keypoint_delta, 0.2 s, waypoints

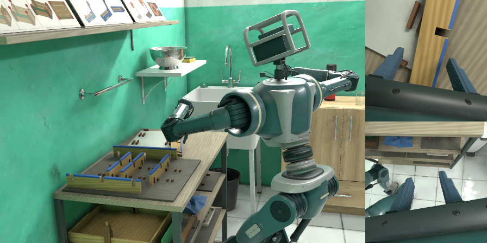R 389 475 2050, -56 83 0, 0 0 100, 44. L -54 623 1985, -25 92 30, 97 25 5, 76. Base. Camera 681, -1 26 97, 100 3 0

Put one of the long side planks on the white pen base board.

R500500500 L500521500498499502499498501
